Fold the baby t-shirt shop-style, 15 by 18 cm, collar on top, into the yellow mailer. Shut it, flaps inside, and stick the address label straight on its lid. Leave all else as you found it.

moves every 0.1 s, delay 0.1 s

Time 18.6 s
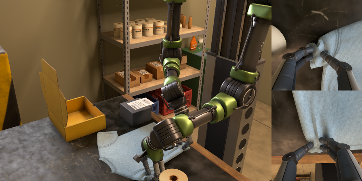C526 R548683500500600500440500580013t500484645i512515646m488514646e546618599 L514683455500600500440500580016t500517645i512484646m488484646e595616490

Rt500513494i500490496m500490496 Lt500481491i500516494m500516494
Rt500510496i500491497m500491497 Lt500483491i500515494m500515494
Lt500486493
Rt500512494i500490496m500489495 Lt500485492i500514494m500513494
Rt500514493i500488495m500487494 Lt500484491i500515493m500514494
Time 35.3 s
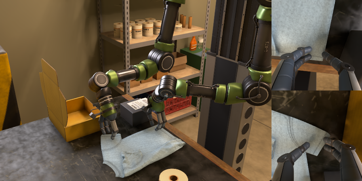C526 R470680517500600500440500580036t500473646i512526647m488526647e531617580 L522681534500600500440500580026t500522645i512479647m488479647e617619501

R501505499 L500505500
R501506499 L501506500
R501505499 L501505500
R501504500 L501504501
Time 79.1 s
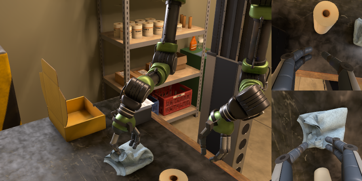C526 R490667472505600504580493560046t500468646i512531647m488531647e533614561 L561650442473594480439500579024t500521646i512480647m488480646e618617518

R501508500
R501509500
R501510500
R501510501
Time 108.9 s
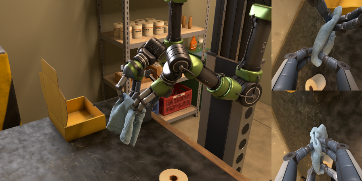C526 R489625491467586461569550552003t500491642i512511644m488510644e547618597 L502625472431570482540557571001t500508641i512490645m488490644e603618499

B501484498
B501469497
B502455495
B502447494
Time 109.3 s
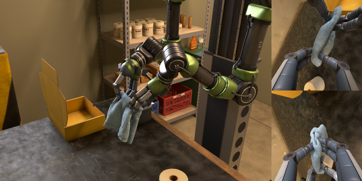C526 R484625497466586462569550552003t500491642i512511644m488510644e544618602 L498625478430570483540557572001t500508641i512489645m488490644e599618503

B503444494
B502448494
B502457495
B501470496
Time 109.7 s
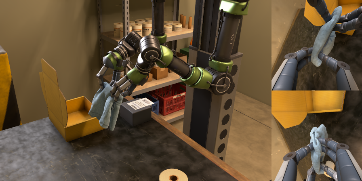C526 R466625519466586462570550550003t500491642i512511644m488510644e530618620 L479625500431570484542558570001t500508641i512489645m488490644e584618521

B500486498
hold
B500501500
B501499500
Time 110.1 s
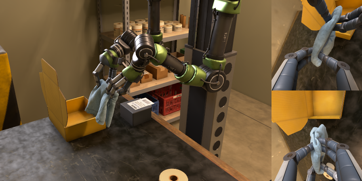C526 R464625523466586462570550550003t500491642i512511644m488510644e525618626 L477625504430570484542558570001t500508641i512489645m488490644e579618527

B501497500
B500495500
B500494499
B500493499
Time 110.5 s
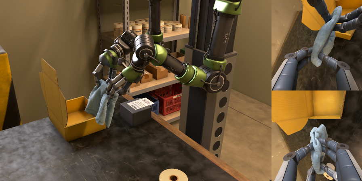C526 R463625524466586463571550550003t500491642i512511644m488510644e525618627 L476625504430570484542557570001t500508641i512489645m488490644e578618528

B500493499
B500493500
B501492499
B501491499
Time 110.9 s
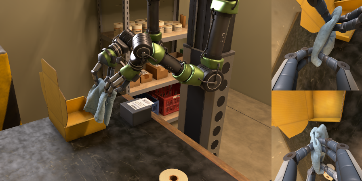C526 R461625526465586463571550550003t500491642i512511644m488510644e523618630 L474625507430570485542557570001t500508641i512489645m488490644e576618530

B500491499
B500490499
B500490499
B501489499
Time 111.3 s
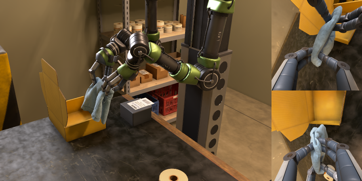C526 R458625530465586463571550550003t500491642i512511644m488510644e521618633 L471625511430570485542557570001t500508641i512489645m488490644e573618533

B501489499
B501489499
B500489499
B500489498
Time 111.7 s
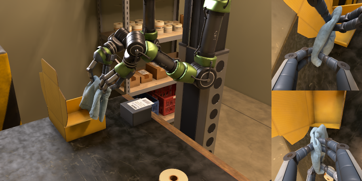C526 R455625534465586463571550550003t500491642i512511644m488510644e518618637 L468625514430570485543557570001t500508641i512489645m488490644e570618536

B500489498
B501489499
B501489499
B501490499
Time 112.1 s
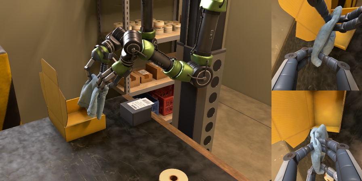C526 R452625538465586463571550549003t500491642i512511644m488510644e515618641 L465625519430570485543558570001t500508641i512489645m488490644e567618540

B500490499
B500490499
B500491499
B501492499
